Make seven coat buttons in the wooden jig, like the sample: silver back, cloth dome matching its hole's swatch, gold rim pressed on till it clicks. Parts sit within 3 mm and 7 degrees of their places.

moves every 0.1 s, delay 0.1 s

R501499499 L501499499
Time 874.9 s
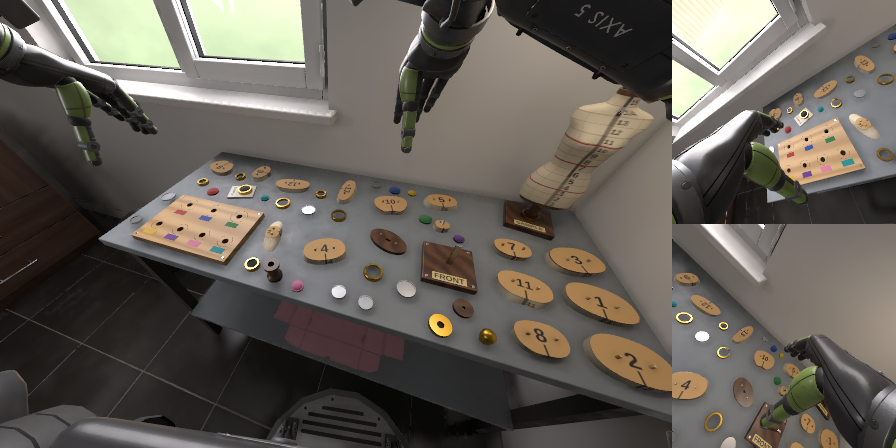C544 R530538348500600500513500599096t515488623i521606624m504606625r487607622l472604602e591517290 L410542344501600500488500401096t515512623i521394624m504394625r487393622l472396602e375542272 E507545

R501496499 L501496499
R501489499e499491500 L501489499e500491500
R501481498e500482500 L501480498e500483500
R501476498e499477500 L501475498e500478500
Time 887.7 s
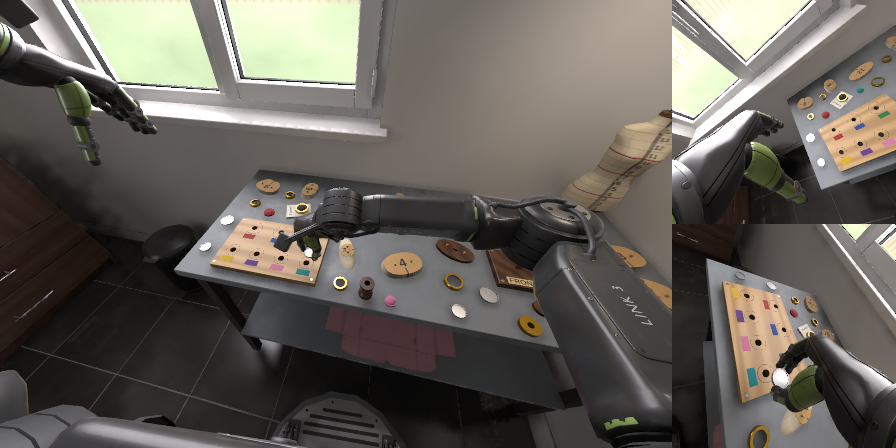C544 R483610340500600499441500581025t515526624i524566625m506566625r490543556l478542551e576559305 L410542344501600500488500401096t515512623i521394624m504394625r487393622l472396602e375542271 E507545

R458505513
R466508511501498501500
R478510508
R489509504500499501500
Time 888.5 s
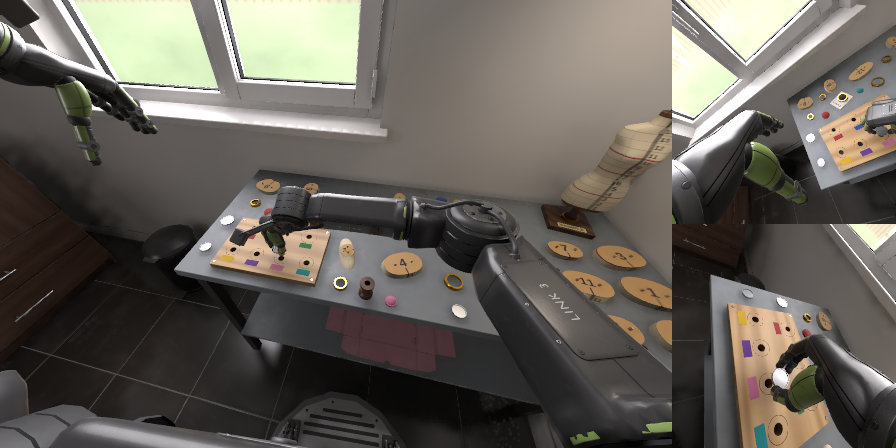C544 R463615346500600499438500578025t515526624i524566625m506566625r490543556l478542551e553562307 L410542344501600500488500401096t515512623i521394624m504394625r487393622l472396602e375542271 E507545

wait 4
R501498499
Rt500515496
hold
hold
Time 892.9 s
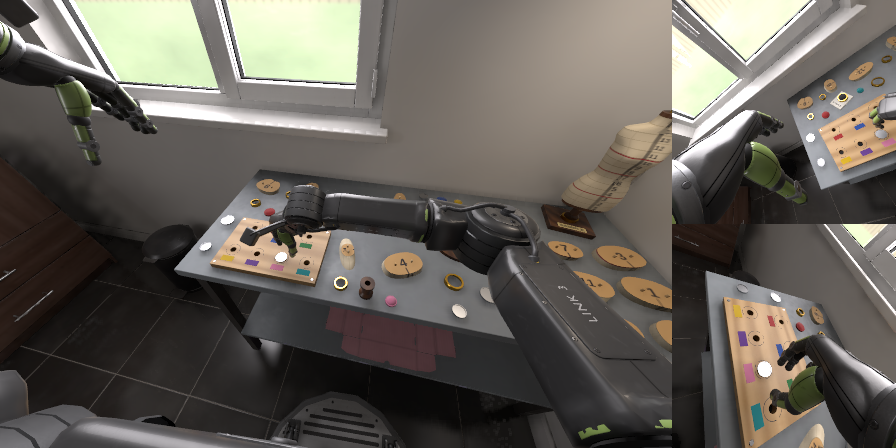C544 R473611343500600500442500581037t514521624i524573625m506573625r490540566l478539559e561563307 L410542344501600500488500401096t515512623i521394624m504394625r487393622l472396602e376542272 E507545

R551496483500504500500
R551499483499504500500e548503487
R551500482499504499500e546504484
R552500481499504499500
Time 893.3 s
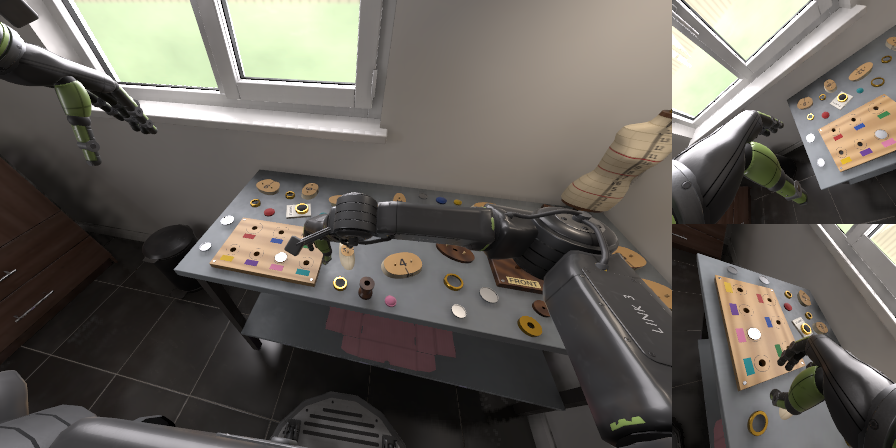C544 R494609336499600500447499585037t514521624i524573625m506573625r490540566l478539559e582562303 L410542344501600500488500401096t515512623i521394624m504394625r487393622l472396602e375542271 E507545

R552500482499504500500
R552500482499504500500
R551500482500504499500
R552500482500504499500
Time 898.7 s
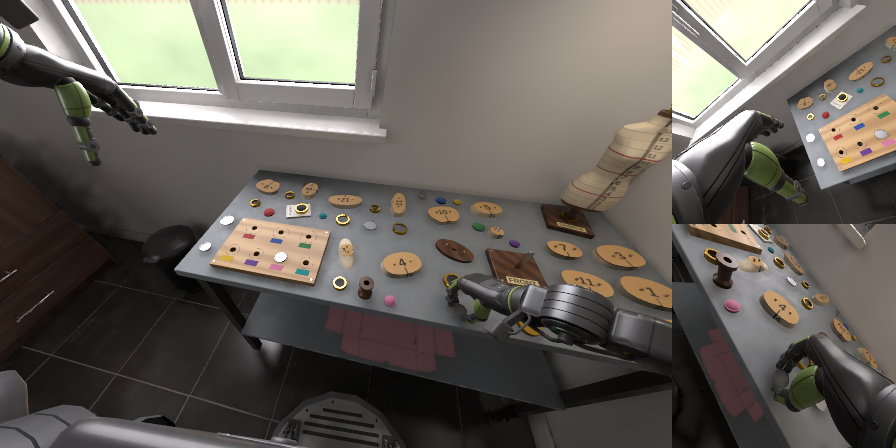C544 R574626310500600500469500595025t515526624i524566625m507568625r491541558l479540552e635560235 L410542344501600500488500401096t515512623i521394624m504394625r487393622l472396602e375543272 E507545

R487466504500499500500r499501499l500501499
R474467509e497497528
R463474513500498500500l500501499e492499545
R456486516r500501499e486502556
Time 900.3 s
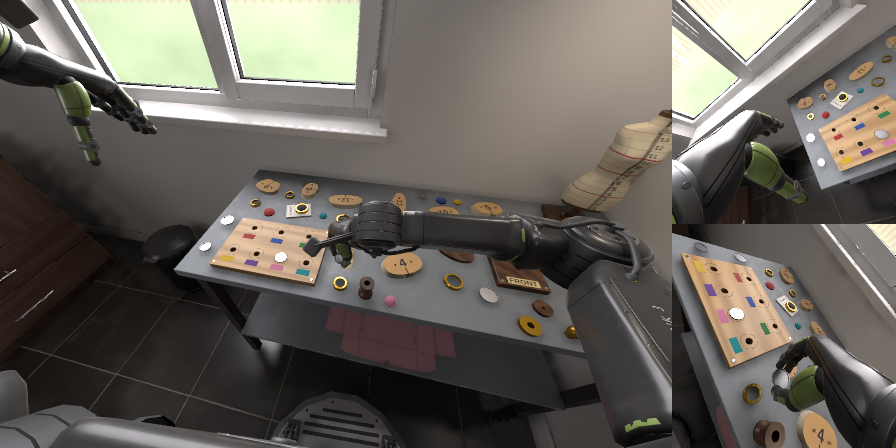C544 R501610335500600499463501593025t515527624i524566625m506568625r490543556l478542551e590564300 L410542344501600500488500401096t515512623i521394624m504394625r487393622l472396602e375542271 E507545

R457507514t501516496i499492498m500491497
R465512512501499501500i499493498
R476515508501499501500
R486513505
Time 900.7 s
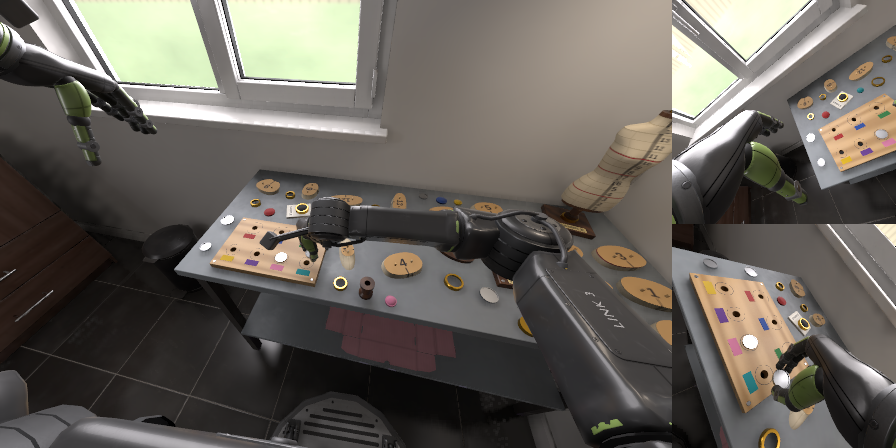C544 R484614341500600499461501592024t515527624i524565625m506567625r490543556l478542551e572565305 L410542344501600500488500401096t515512623i521394624m504394625r487393622l472396602e375542271 E507545

R494509502
Rt501511497i499496499m500493498
hold
hold
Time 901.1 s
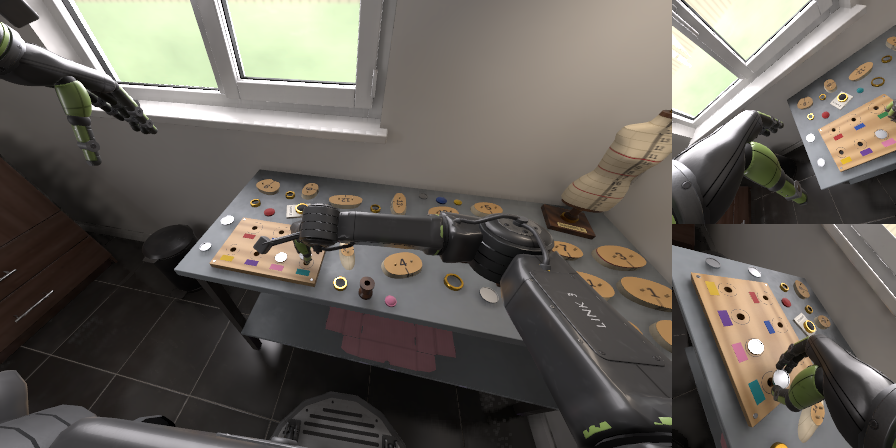C544 R481618342500600500460500592025t515527624i524565625m506567625r490543556l478542551e567567306 L410542344501600500488500401096t515512623i521394624m504394625r487393622l472396602e375542271 E507545

hold
hold
R502499499
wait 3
R500509498
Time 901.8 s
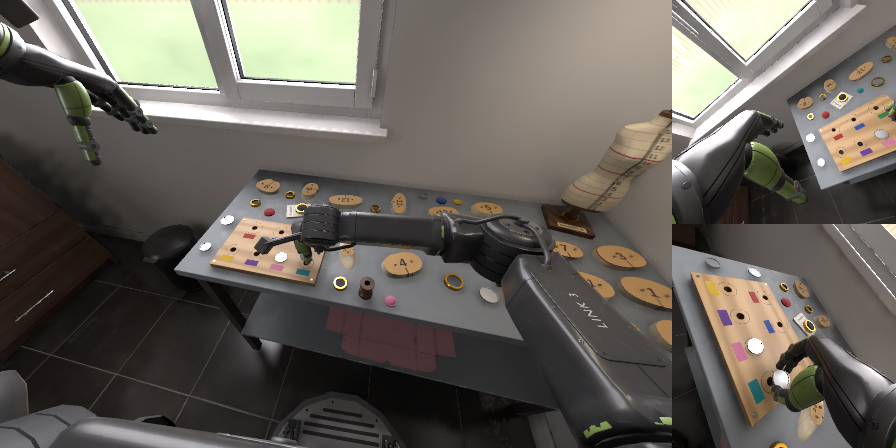C544 R481618342500600500460500592025t515526624i523565625m506567625r490543556l478542551e567567306 L410542344501600500488500401096t515512623i521394624m504394625r487393622l472396602e375542271 E507545

R499517498
R499515499
R500508499
hold
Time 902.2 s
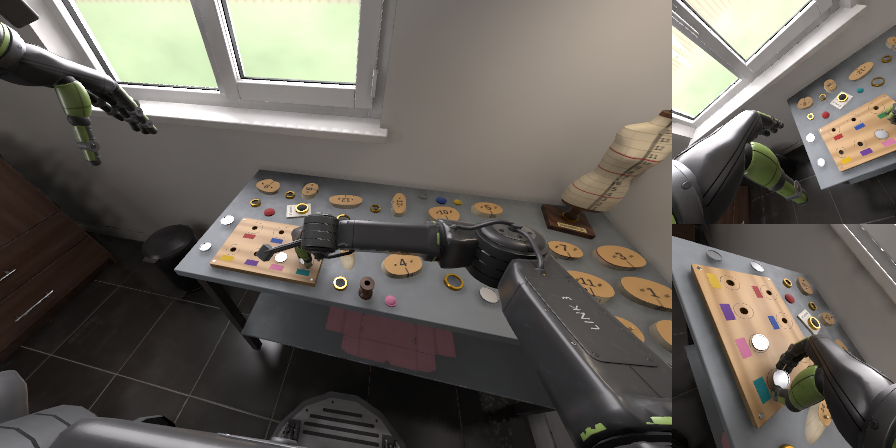C544 R481623342500600500461500592025t515526624i523565625m506567625r490543556l478542551e567570305 L410542344501600500488500401096t515512623i521394624m504394625r487393622l472396602e375542271 E507545

hold
hold
Rt500506499i500498500m500497499
Rt499500500i500499500m500499500
Rt500498500i500502500m500502500
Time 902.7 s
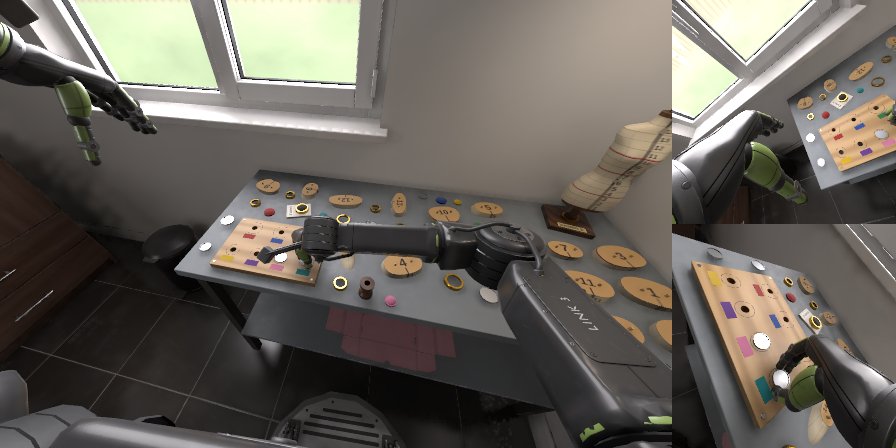C544 R481624342500600500460500592025t515526624i524565625m506567625r490543556l478542551e567571305 L410542344501600500488500401096t515512623i521394624m504394625r487393622l472396602e375542271 E507545

Rt500496500i500504500m500504500
Rt501490500i500512500m500511500r500499502l500499501
Ri500511500m500510500r500497503l500498505
Rr500498506l500499504
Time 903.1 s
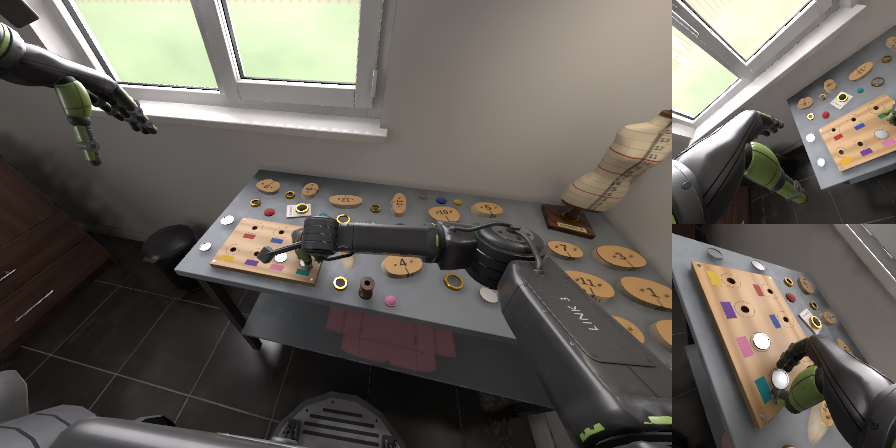C544 R481624342500600500460500592035t514521624i524571625m506572625r490542556l478541551e567571305 L410542344501600500488500401096t515512623i521394624m504394625r487393622l472396602e375542271 E507545

Rt500498500m500504500r500499504l501498504
Rm500501500l501499504
Rr500500502l501499504
Rr500500502
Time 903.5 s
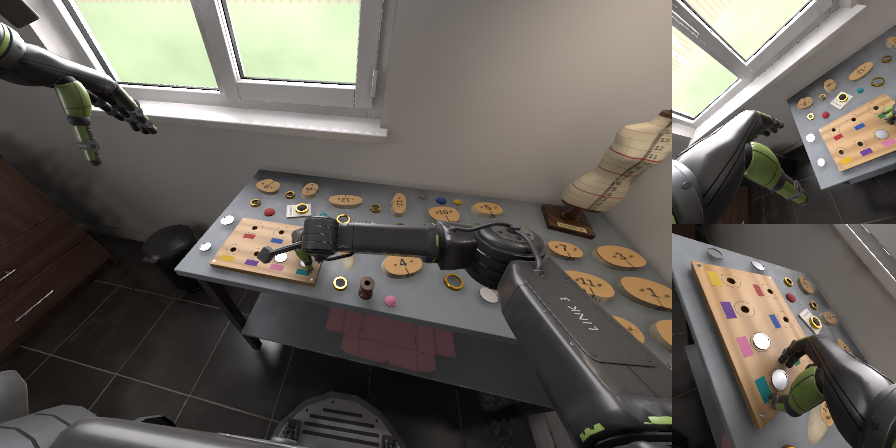C544 R481624342500600500460500592049t515515624i524578625m506580625r490540562l479539556e567571305 L410542344501600500488500401096t515512623i521394624m504394625r487393622l472396602e375542271 E507545

Rm500499500r500500502
Rr500500502
Rr500500502
R500495499r500500502
R500489499
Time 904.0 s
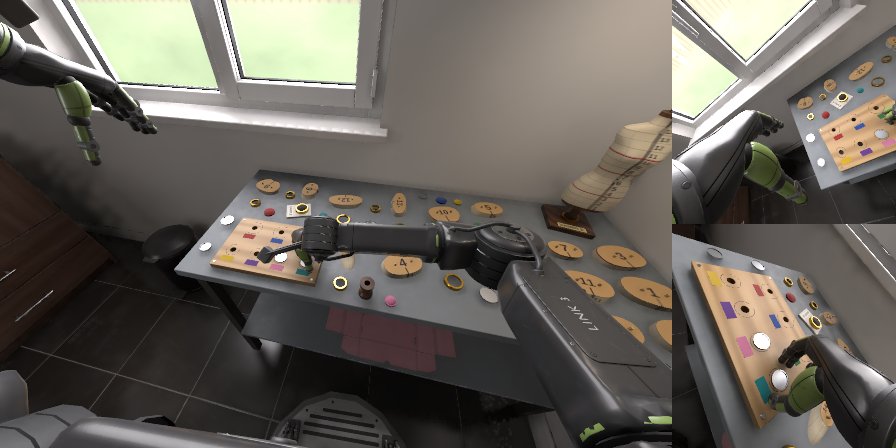C544 R481624342500600500461500592049t515515624i524578625m506579625r490540565l479539559e567571305 L410542344501600500488500401096t515512623i521394624m504394625r487393622l472396602e375542271 E507545

R506483499500501500500
R517479499500502500500
R531480499500503500500
R544487499500505500500
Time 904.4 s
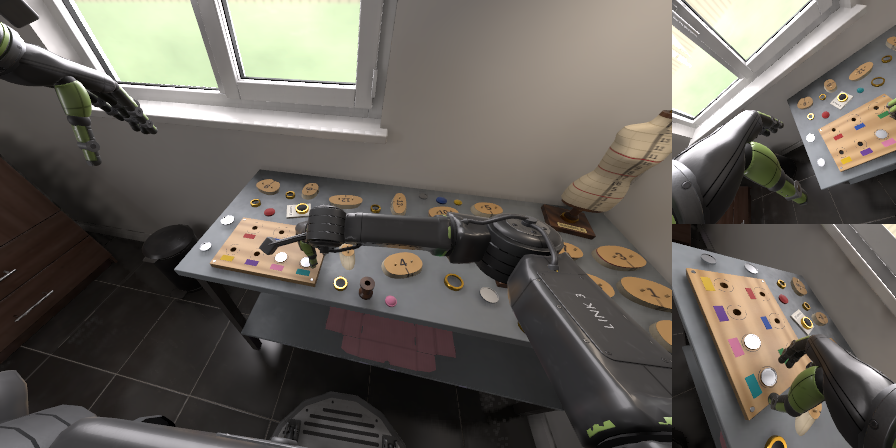C544 R486617342500600500462500593049t515515624i524578625m506579625r490540566l479539559e570567305 L410542344501600500488500401096t515512623i521394624m504394625r487393622l472396602e376542271 E507545

R550494498500505500500
R553498497500505500500
R553499496500505500500
R552499494499505500500
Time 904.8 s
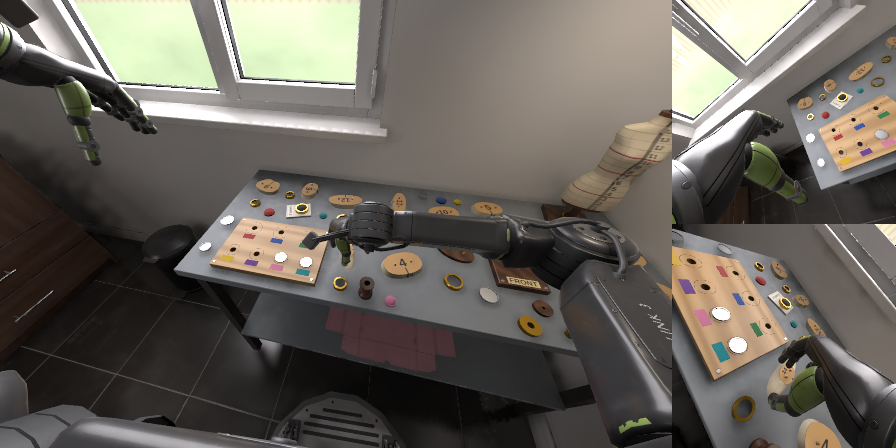C544 R507615342500600501470499595049t515515624i524578625m506579625r490540566l479539559e588565300 L410542344501600500488500401096t515512623i521394624m504394625r487393622l472396602e375542271 E507545

R551499493499505500500
R552499493500505500500
R552499492500505499500
R552499491500505499500
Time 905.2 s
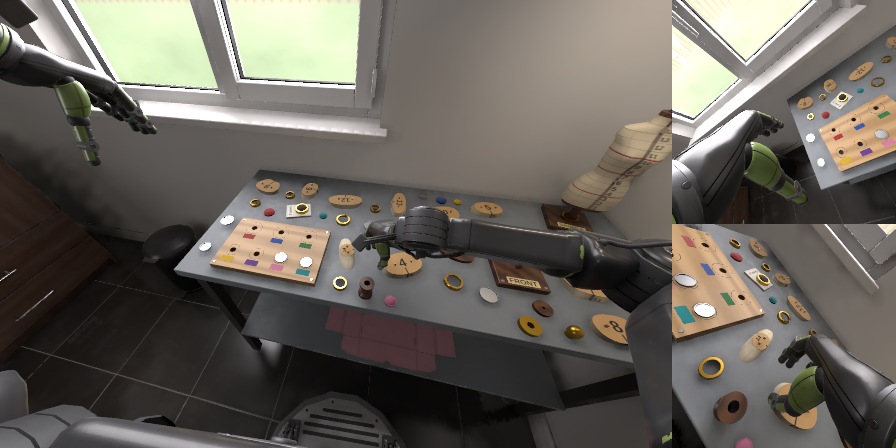C544 R530615339499600500477500597049t515515624i524578625m506579625r490540566l479539559e606564289 L410542344501600500488500401096t515512623i521394624m504394625r487393622l472396602e375542271 E507545

R551499490500505500500
R551500488499505500500
R550500487499505500500
R550499487500506500500
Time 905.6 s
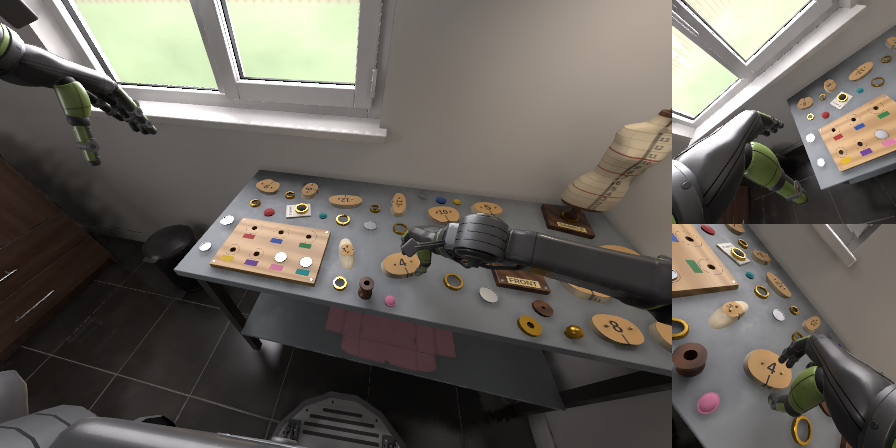C544 R552615334500600500485500599049t515515624i524578625m506579625r490540566l479539559e621562273 L410542344501600500488500401096t515512623i521394624m504394625r487393622l472396602e375543271 E507545

R551499486500506500500
R550499485500505500500
R549500484500505500500
R549501482500505500500
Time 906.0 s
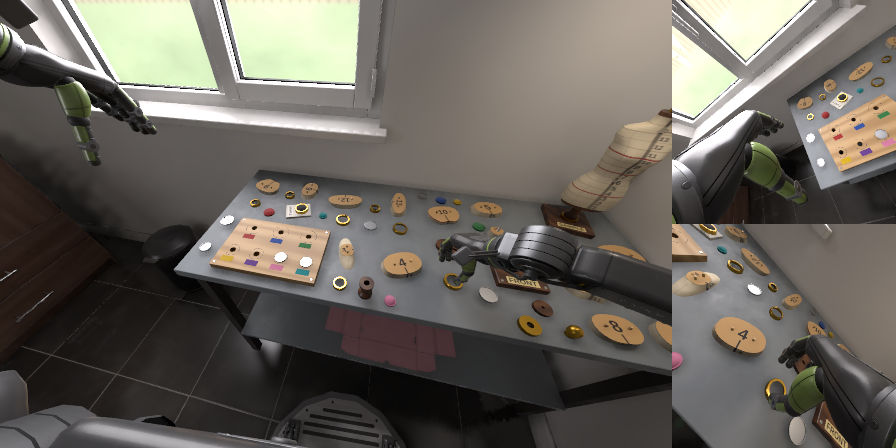C544 R575615329499600500493500600049t515515624i524578625m506579625r490540566l479539559e631560254 L410542344501600500488500401096t515512623i521394624m504394625r487393622l472396602e375543272 E507545

R545503483500505500500
R540505485500505500500
R530507488500504500500
R519507492500503500500
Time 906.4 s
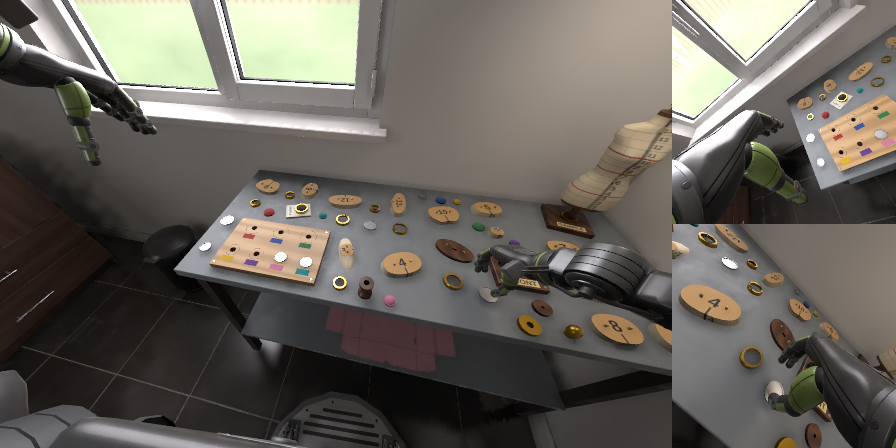C544 R593617322499600500501500600049t515515624i524578625m506579625r490540566l479539559e635557235 L410542344501600500488500401096t515512623i521394624m504394625r487393622l472396602e375543272 E507545

R510505496
hold
R501500500
hold
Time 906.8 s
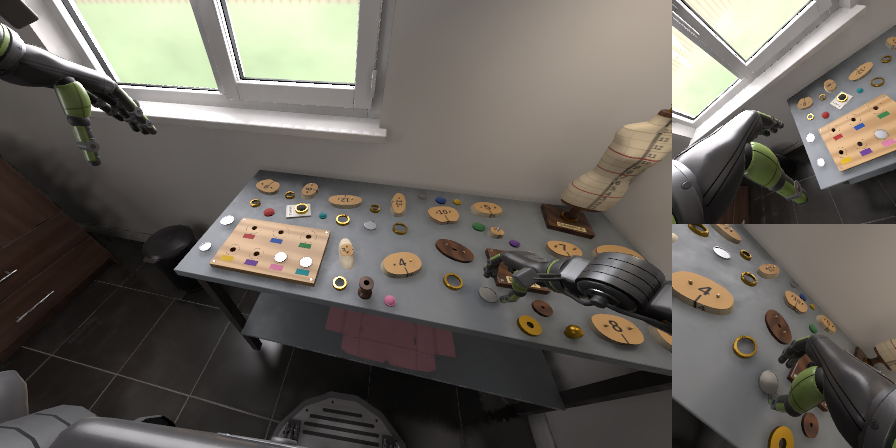C544 R597619320499600500503500600049t515515624i524578625m506579625r490540566l479539559e636556231 L410542344501600500488500401096t515512623i521394624m504394625r487393622l472396602e375543272 E507545

hold
hold
hold
R498500500
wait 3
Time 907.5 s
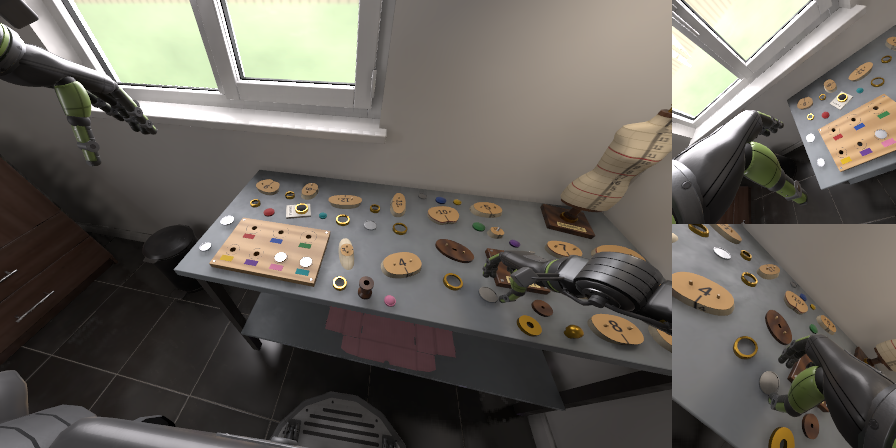C544 R597619320499600500503500600049t515515624i524578625m506579625r490540566l479539559e636557231 L410542344501600500488500401096t515512623i521394624m504394625r487393622l472396602e375543272 E507545

R500506499
R500514499
R500519500
R500520500
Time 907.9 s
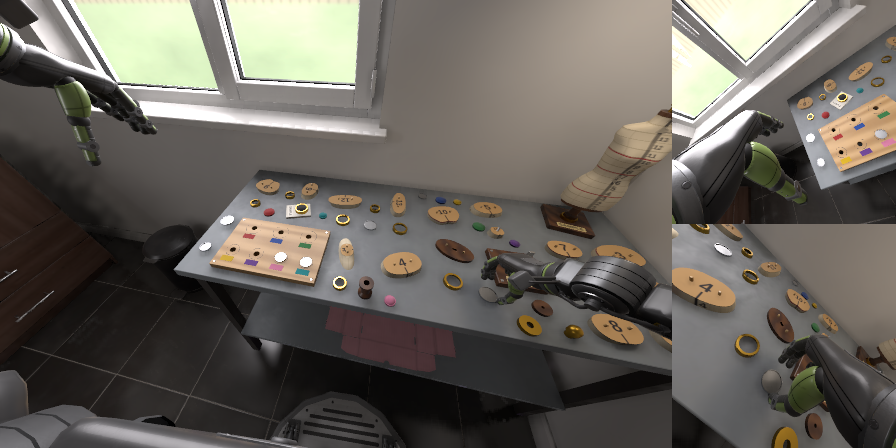C544 R597622320499600500503500600049t515515624i524578625m506579625r490540566l479539559e636557232 L410542344501600500488500401096t515512623i521394624m504394625r487393622l472396602e375543272 E507545

R500515500
R500508500
hold
hold
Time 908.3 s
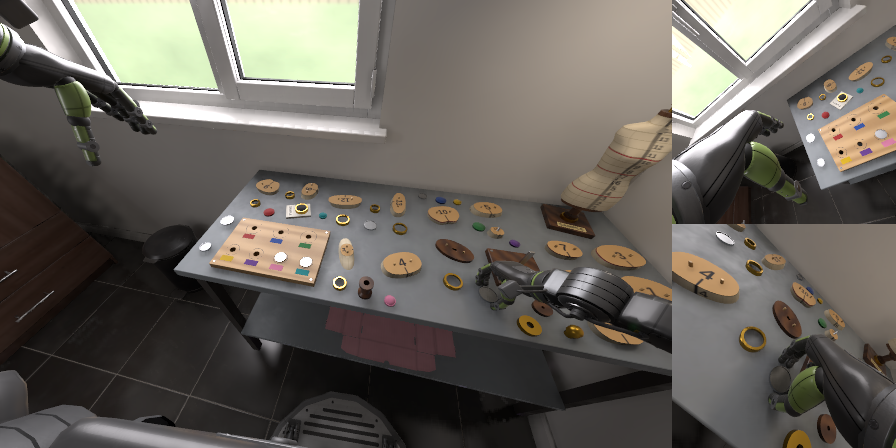C544 R597629320499600500503500600049t515515624i524578625m506579625r490540566l479539559e635559233 L410542344501600500488500401096t515512623i521394624m504394625r487393622l472396602e375543272 E507545

R500499499
hold
Rt500505500i500495500m500495500
hold
Ri500495500m500495500
Rt500504500i500495500m500495500
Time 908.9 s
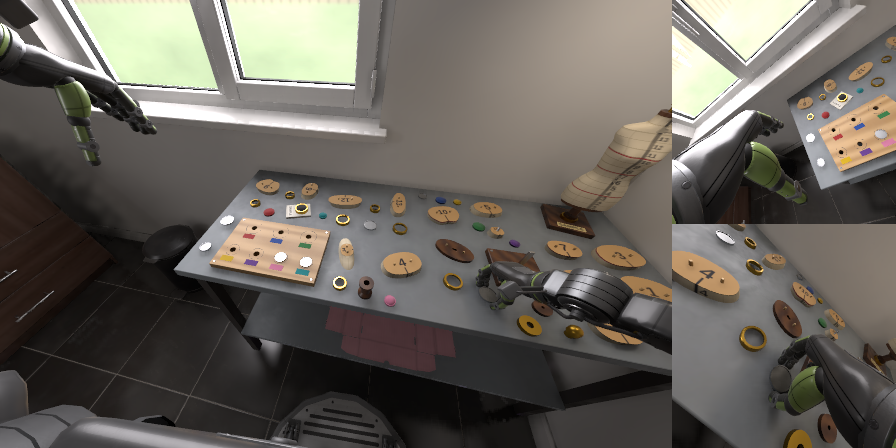C544 R597629320500600500503500600042t515518624i524575625m506575625r490540566l479539559e635559233 L410542344501600500488500401096t515512623i521394624m504394625r487393622l472396602e375543272 E507545

Ri500495500m500495500
Rt500499500i500495500m500501500
Rt500504499i500499499m500499499
Rt501512498i499497499m500496498r500501498l500501498
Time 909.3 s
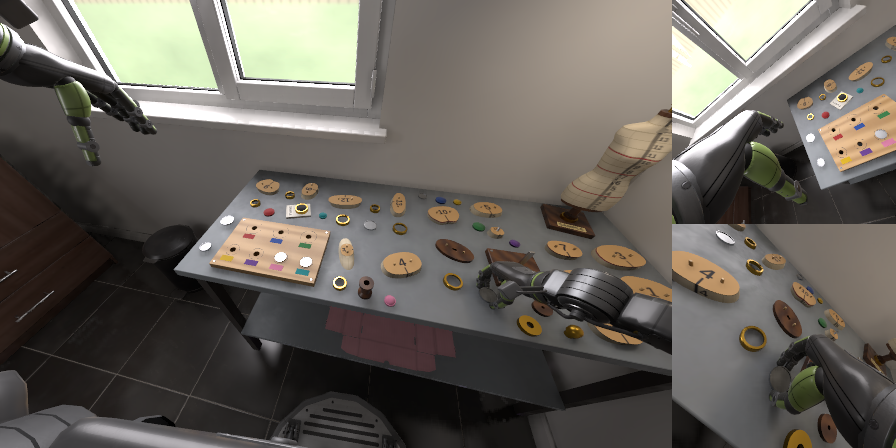C544 R597629320500600500503500600038t515519625i524570626m506572626r490540566l479539559e635559233 L410542344501600500488500401096t515512623i521394624m504394625r487393622l472396602e375543272 E507545

Rt502517497i499495499m500493498r500500497l501500497
Rt501512498i499495499m500495499r500500497l501500497
Ri499494499m500494499r500500497l501501497
Rr500500497l500500498
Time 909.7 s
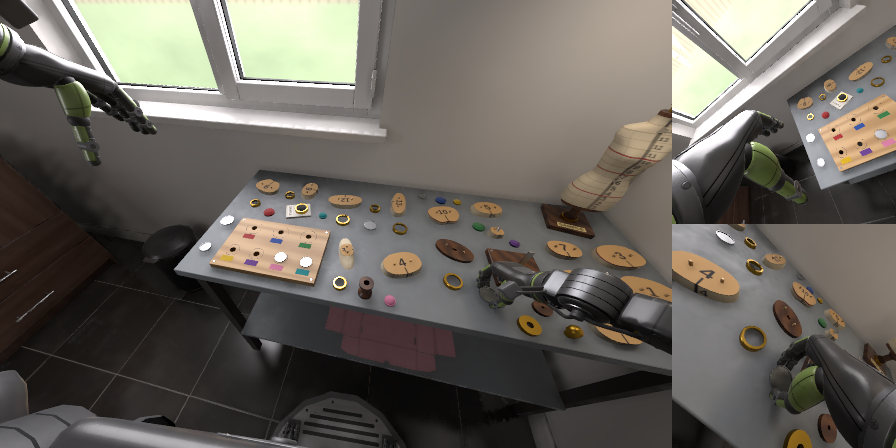C544 R597629320500600500503500600036t515521624i524571625m506572625r490540563l479539557e635559233 L410542344501600500488500401096t515512623i521394624m504394625r487393622l472396602e375543272 E507545

Rr500500497l500500498
Rr500500497l500500498
hold
R500498500r500501497l500501498
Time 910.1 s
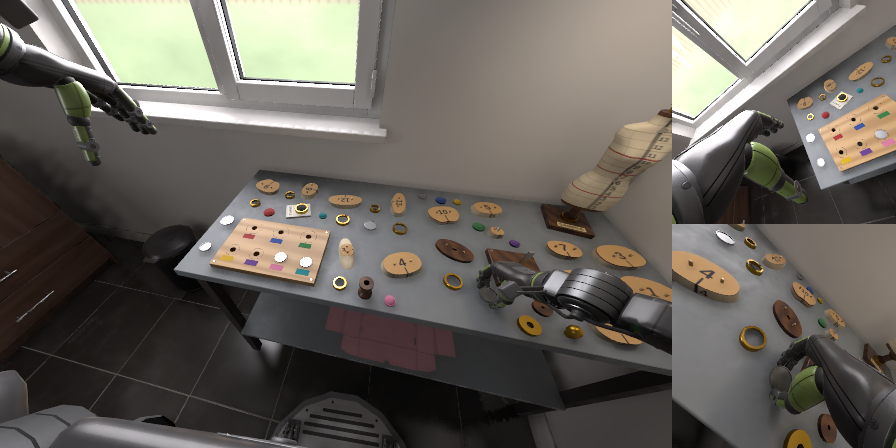C544 R597629320500600500503500600036t515521624i523571625m506572625r490540560l479539554e635559233 L410542344501600500488500401096t515512623i521394624m504394625r487393622l472396602e375543272 E507545

R500493500
R499485500
R493476502500499500500r499501499l500501499
R484470506500498500500
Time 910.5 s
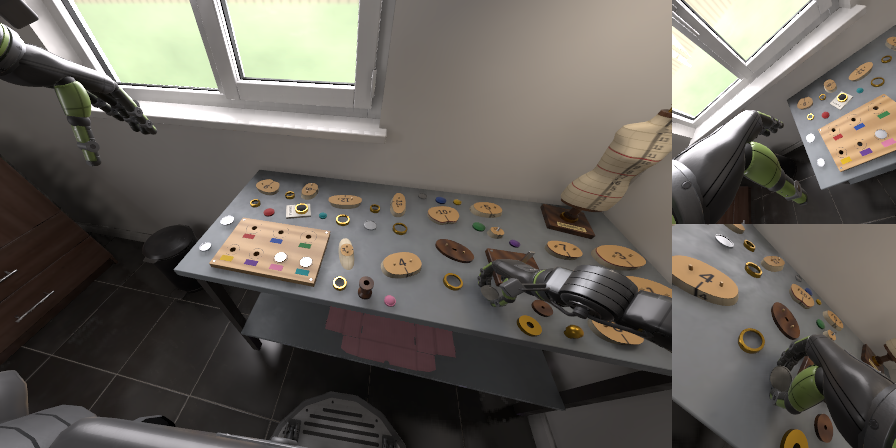C544 R596626320499600500503500600036t515521624i523571625m506572625r490541557l479540552e635558233 L410542344501600500488500401096t515512623i521394624m504394625r487393622l472396602e375543272 E507545

R470475512500497499500
R457483517499496499500t500511498r500502499l500501500e495503541
R451491520499496500500e491503549
R449496521500496500500
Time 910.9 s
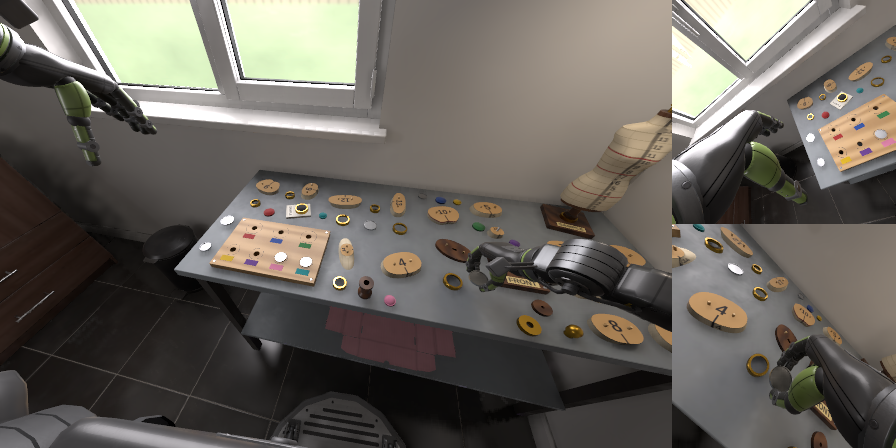C544 R584615325500600500498500600036t515521624i523571625m506572625r490542556l478541551e634558243 L410542344501600500488500401096t515512623i521394624m504394625r487393622l472396602e375543272 E507545

R449499520500495500500
R450500519500496500500
R450500519501496500500
R449499520501496501500
